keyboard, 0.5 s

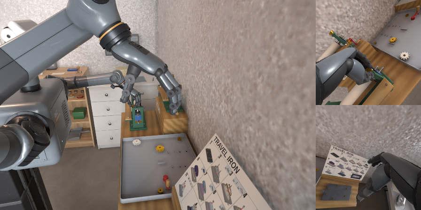R -18 186 404, 0 100 0, 98 0 -21, 96, tips 17 -13 122, 29 106 123, 6 107 125, -18 107 121. L -162 579 1179, 0 100 0, -99 0 15, 13, tips 18 -32 122, 25 -59 123, 6 -64 124, -13 -41 58. Base. Camera 775, 0 44 90, 100 -1 0

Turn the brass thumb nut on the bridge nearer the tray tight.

L> e25 x12 thumb -1 0 0 ring 0 -2 -2
